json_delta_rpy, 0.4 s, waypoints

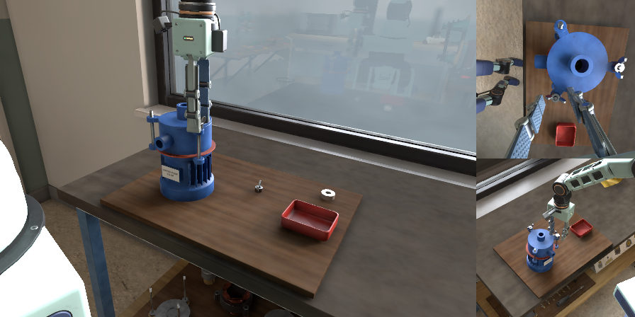R 448 234 214, 1 1 -100, 83 56 1, 47. Base. Camera 58 -273 423, 64 64 -42, 72 -69 4

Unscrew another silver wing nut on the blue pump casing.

{"arm": {"position": {"x": -0.1, "y": 0.3, "z": 0.1}, "rotation": {"roll": -0.2, "pitch": 0.3, "yaw": -55.1}}, "base": {"forward": 0.1, "left": 0.0, "turn_left": 0.0}}
